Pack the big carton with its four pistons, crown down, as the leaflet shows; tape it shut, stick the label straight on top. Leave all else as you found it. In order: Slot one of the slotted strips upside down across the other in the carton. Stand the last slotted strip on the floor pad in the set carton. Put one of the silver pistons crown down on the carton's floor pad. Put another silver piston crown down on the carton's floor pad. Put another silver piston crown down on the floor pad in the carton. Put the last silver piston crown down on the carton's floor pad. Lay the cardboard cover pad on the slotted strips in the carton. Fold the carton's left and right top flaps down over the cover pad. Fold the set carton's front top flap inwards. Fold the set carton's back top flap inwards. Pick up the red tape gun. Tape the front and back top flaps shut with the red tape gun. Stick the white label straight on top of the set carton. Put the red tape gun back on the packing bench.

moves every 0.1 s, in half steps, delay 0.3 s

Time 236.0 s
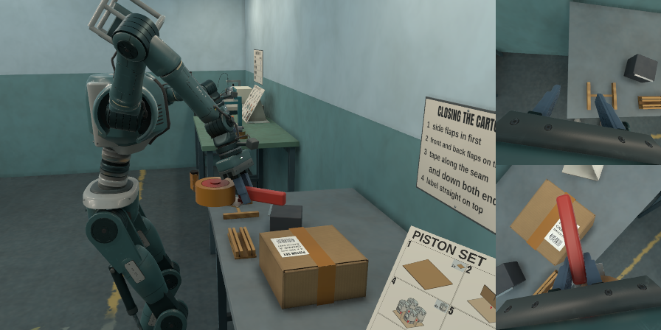C516 R501599521537591482456500410022e436494504 L484591697550587499498500400066e402557745

B499541500
B499542500
B499542500
B499541499
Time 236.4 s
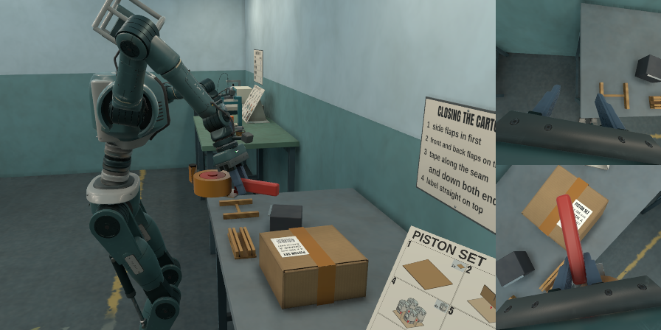C516 R497599538537591482456500410022e433494521 L481591714550587499498500400066e399557762

B498541499
B498542500
B499542500
B499542500
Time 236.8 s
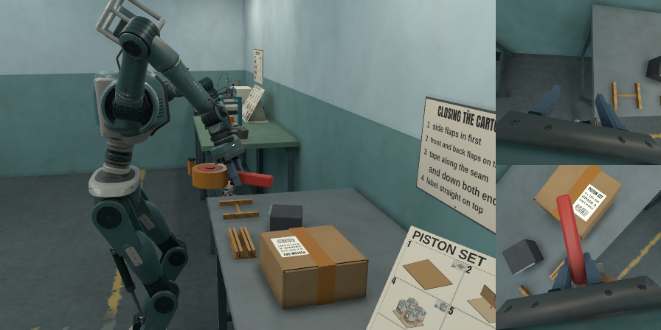C516 R494599556537591482456500410022e430494538 L478591732550587499498500400066e396557780

B499541500
B499541500
B499540499
B499540499
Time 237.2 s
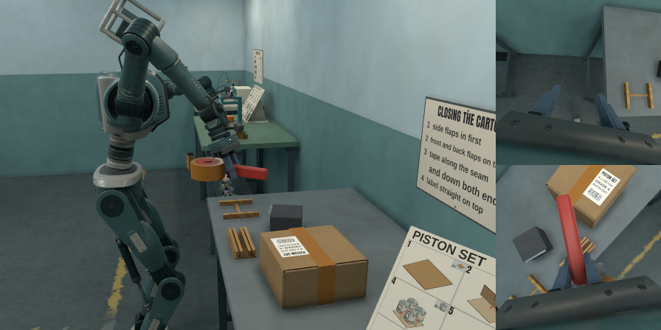C516 R491599574537591482456500410022e426494556 L474591750550587499498500400066e392557798

B499540500
B499539500
B499538500
B499537500
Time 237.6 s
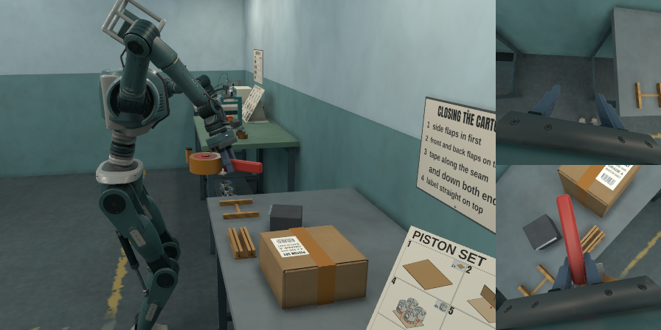C516 R487599593537591482456500410022e422494578 L471591769550587499498500400066e389557819

B498537500
B498537500
B499536500
B500535499
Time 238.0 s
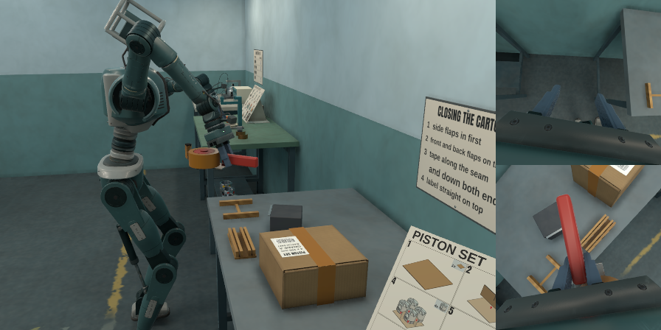C516 R484599607537591482456500410022e420494590 L468591783550587499498500400066e387557831

B499534499
B499533500
B499532500
B499531500
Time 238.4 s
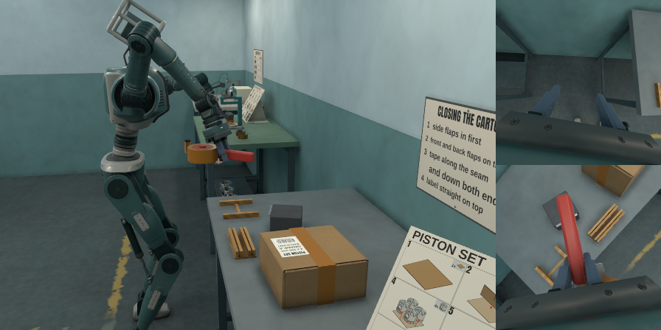C516 R481599622537591482456500410022e417494605 L466591798550587499498500400066e384557846

B499530500
B499528500
B499527500
B499527500
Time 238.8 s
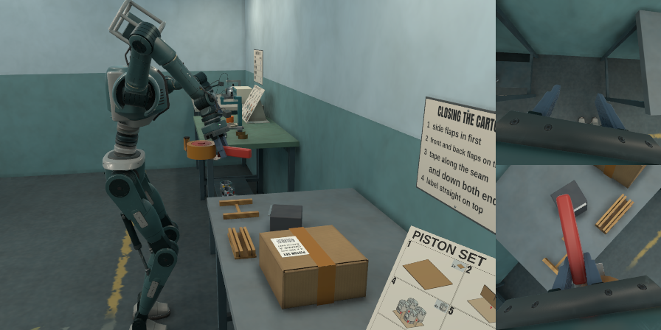C516 R479599635537591482456500410022e414494619 L463591811550587499498500400066e381557860

B500526500
B500525499
B499523499
B499521500
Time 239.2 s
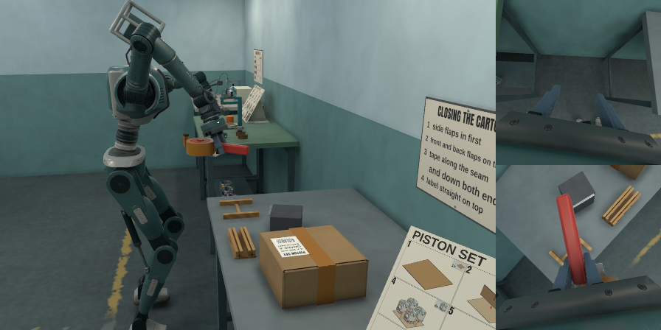C516 R477599647537591482456500410022e412494630 L461591823550587499498500400066e379557872

B499519500
B500519500
B500518500
B500516500
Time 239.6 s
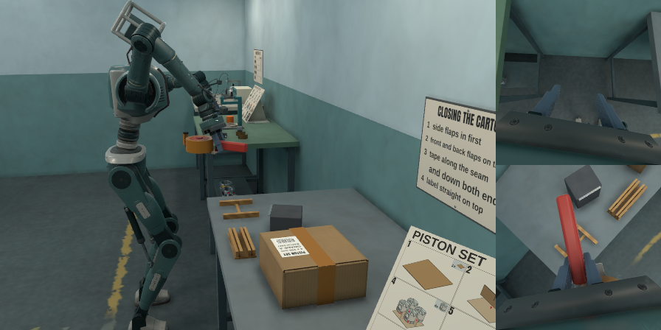C516 R475599656537591482455500410022e410494640 L459591832550587499498500400066e377557882

B499514500
B499512500
B499511500
B500510500
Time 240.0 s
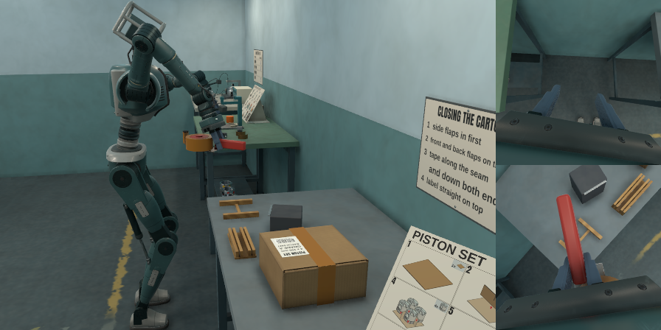C516 R474599664537591482455500411022e409494648 L458591840550587499497500400066e376557889

B500509500
B500507500
B500505500
B500504500
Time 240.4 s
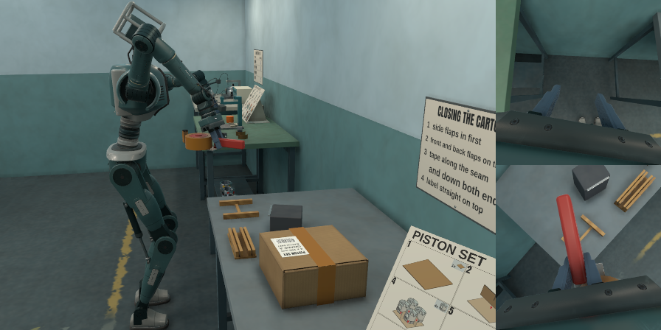C516 R473599668537591482455500410022e408494653 L457591844550587499498500400066e375557894

hold
B501501500
B506500500
B514500500
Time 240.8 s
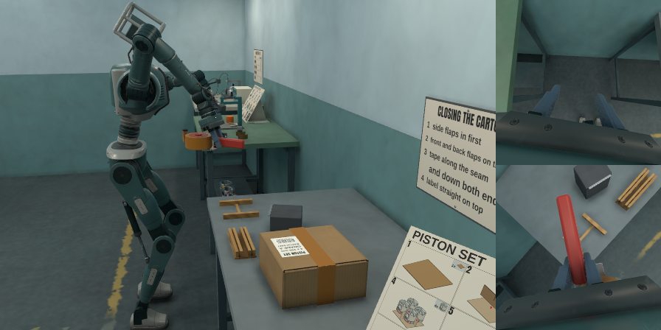C516 R472599670537591482455500410022e408494655 L457591846550587499497500400066e375557897

B524500500
B534500500
B542499499
B549499499
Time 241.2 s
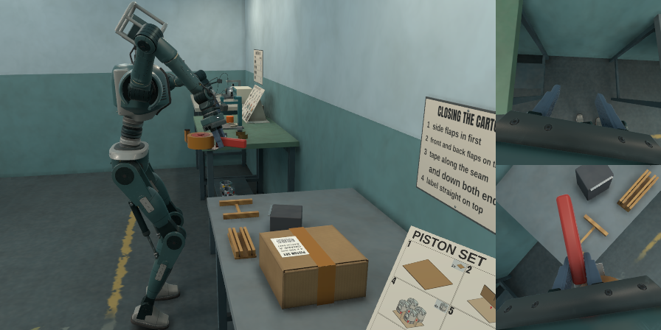C516 R476599671537591482455500410022e410494656 L460591847550587499497500400066e377557897

B555499499
B560500500
B565500500
B567499500
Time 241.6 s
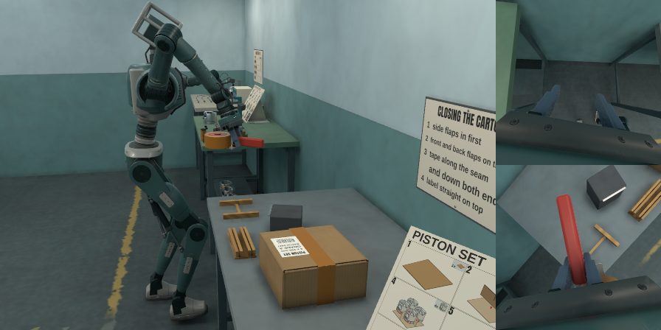C516 R494599673537591482455500411022e427494658 L479591849550587499497500400066e395557900

B569499499
B570499499
B570499499
B567499500
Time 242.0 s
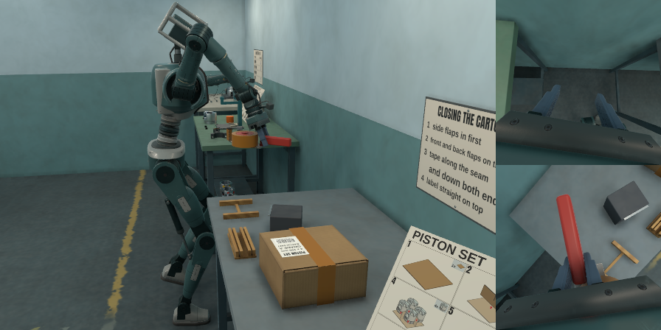C516 R523599677537591482455500411022e454494662 L507591853550587499497500400066e422557903

B564499500
B560500500
B556500499
B549500499
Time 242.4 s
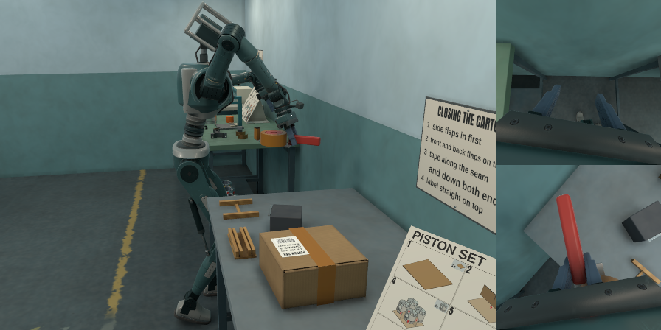C516 R552599681537591482455500411022e484494666 L537591857550587499497500400066e452557907

B541499500
B533499500
B525499500
B516500500
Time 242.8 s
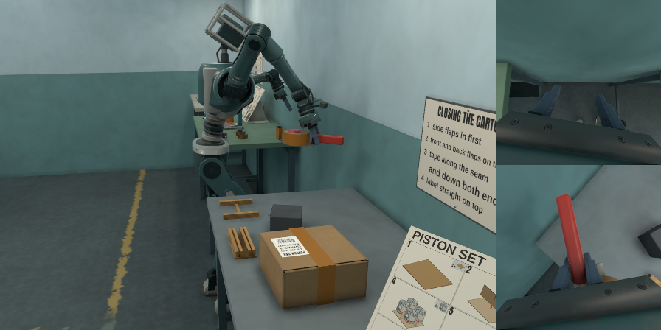C516 R575599684536591481455500411022e507494669 L560592860549587498497500400066e476557911

hold
hold
hold
hold
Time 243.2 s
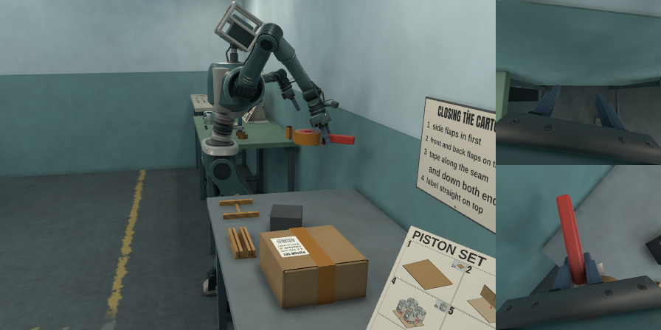C516 R584599685536591482455500411022e519494670 L570591861550587498497500400066e488557912

hold
R500498500
Re489520476
Re480544453
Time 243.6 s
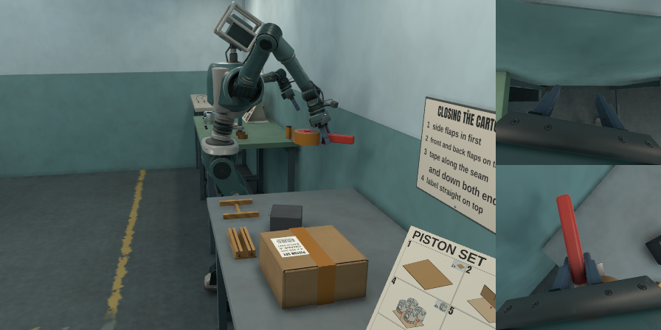C516 R584599685537591482455500411022e519494670 L569591861550587498497500400066e488557912

R500498500e476558443
R500496500500500500500e476562447
Re478566453
R500496502e480568457
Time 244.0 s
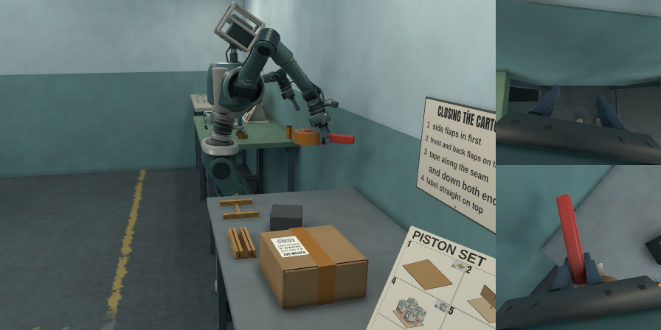C516 R584599685536591482455500411022e517499665 L569591861550587498497500400066e488557912

Re483572461
R500498500e485572467
Re487572472
Re489566478
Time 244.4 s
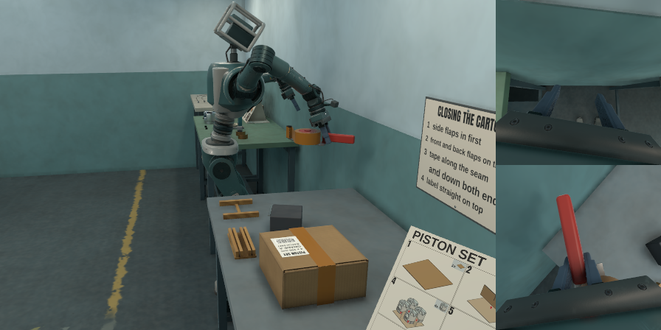C516 R584598685537591482455500411022e512513654 L569591861550587498497500400066e488557912

Re493562484
R508508490500508500500e498566486
R525528469500524500500
R536546451500536502500
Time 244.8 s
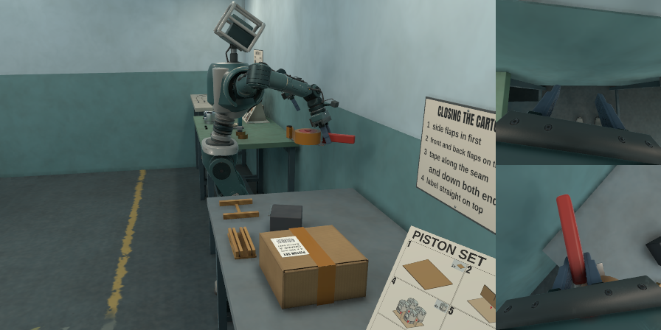C516 R584599685537591482455500410022e509528648 L569591861550587498497500400066e488557912

R538554445500540502500
R536552447498540502500
R536552449498542502500
R538552449500540502500
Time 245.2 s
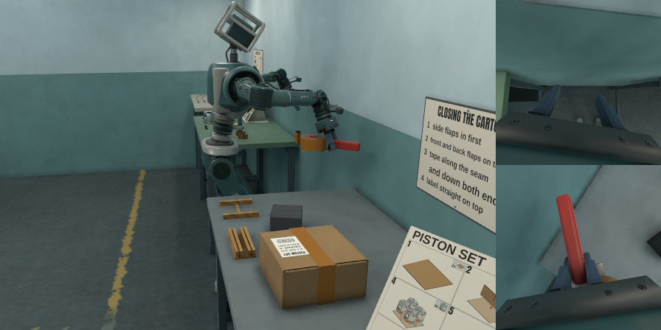C516 R590606678533591476440500420022e511547647 L569591861550587498497500400066e488557912

R540552449500540500500
R538552449500540500500
R538552451500538500500
R535554457500534500500
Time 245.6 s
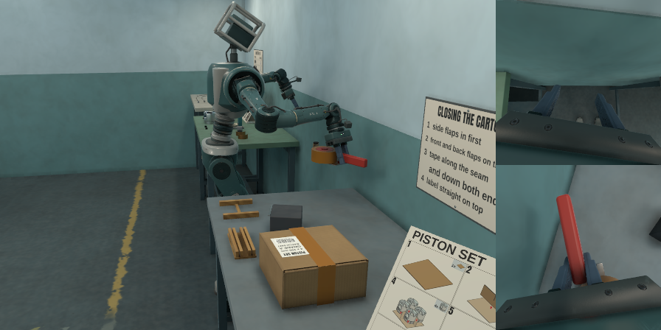C516 R598618666523591467419499441022e516569651 L569591861550587498497500400066e488557912

R525558471500522500500
R517560485502512500500
R514562496
R510564502
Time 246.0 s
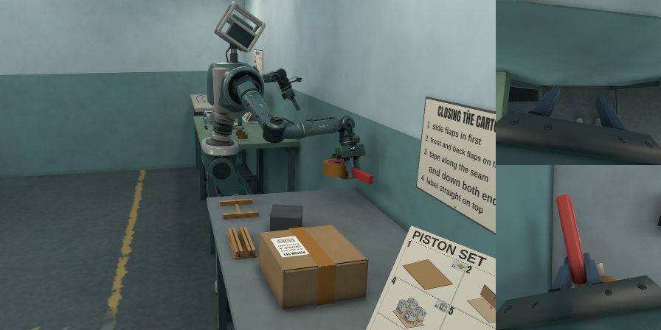C516 R605630657514591461407499464022e524580659 L569591861550587499497500400066e488557912

R508566502
R508564502
R508560504
R506552504
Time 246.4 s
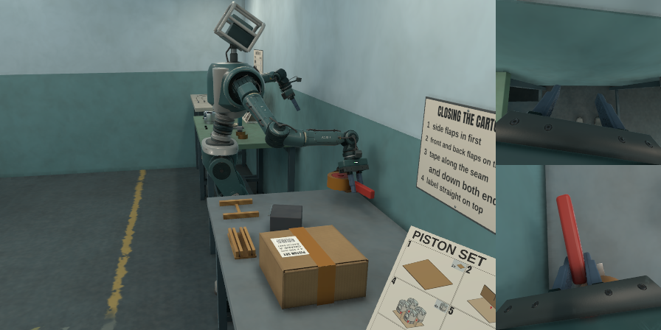C516 R608645656513591461405500468022e527586664 L569591861550587498497500400066e488557912

R502538502
R500522500
hold
hold
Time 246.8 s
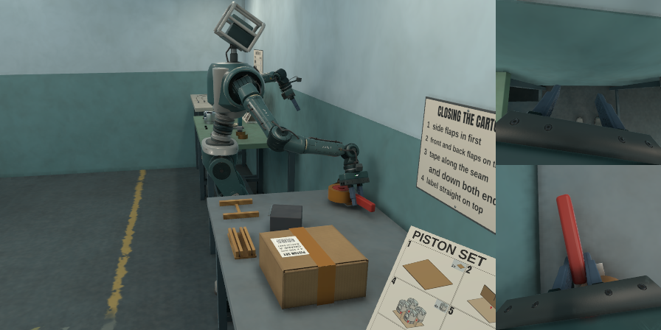C516 R610658656513591461405500467022e529591669 L569591861550587498497500400066e488557912

R498496502
hold
hold
hold
hold
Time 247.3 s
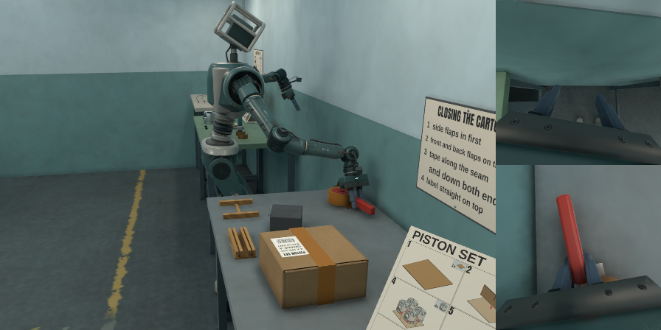C516 R610660656513591461405500467022e529592670 L569591861550587498497500400066e488557912

hold
hold
hold
hold
R500502500500500500533
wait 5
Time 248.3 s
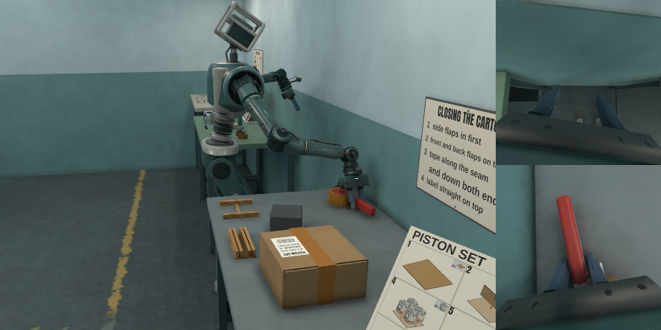C516 R610660656514591461405500467036e529592670 L569591861550587498497500400066e488557912

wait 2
R500496500
R500466500
R500432500
R496418500
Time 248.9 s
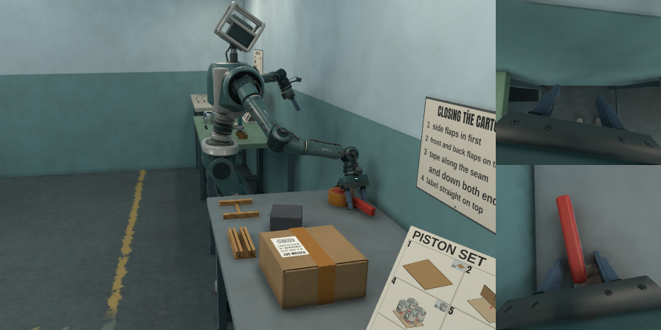C516 R610660656513591461405500467055e529592670 L569591861550587498497500400066e488557912

R492418502
R480424509
R469428515
R459430519
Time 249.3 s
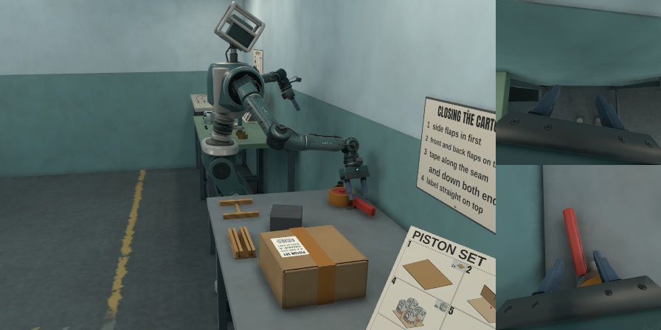C516 R609648656513591461405500467055e528588666 L569591861550587498497500400066e488557912

R457430522
R457430522
R457432520
R455430520
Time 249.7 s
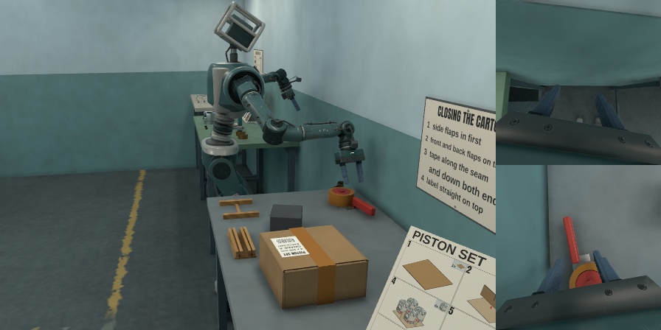C516 R603632659514591461406500467055e523581659 L569591861550587498497500400066e488557912

R459436519
R474460513
hold
hold
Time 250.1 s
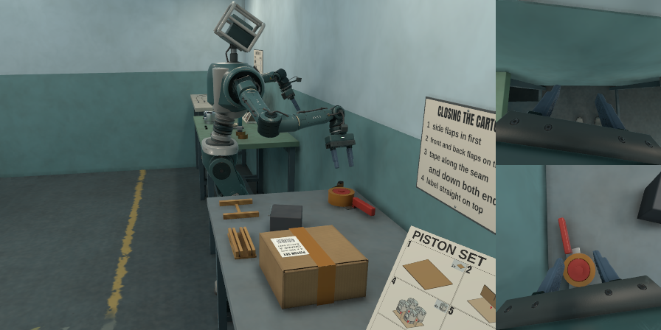C516 R594617664514591461406500467055e518572653 L569591861550587498497500400066e488557912

hold
hold
hold
hold
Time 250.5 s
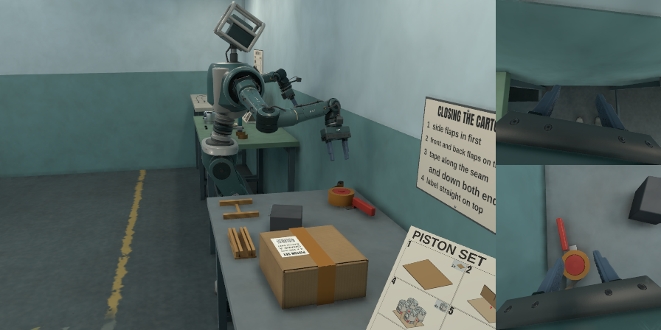C516 R590612666513591461406500467055e517569652 L569591861550587498497500400066e488557912

R500500500
hold
hold
hold
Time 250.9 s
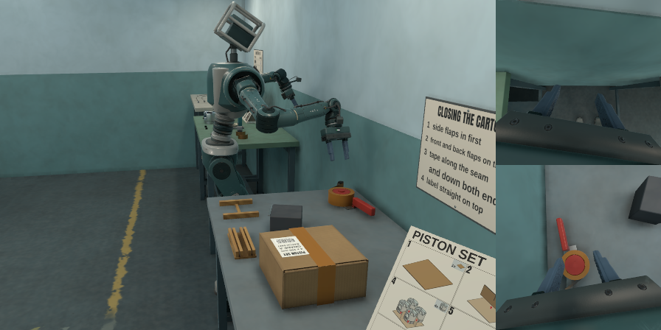C516 R590612666513591461406500467055e517569652 L569591861550587498497500400066e488557912

hold
hold
hold
hold
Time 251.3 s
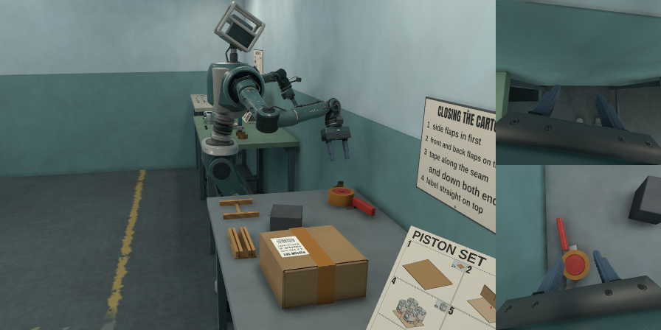C516 R590612666513591461405500467055e517569652 L569591861550587498497500400066e488557912

done
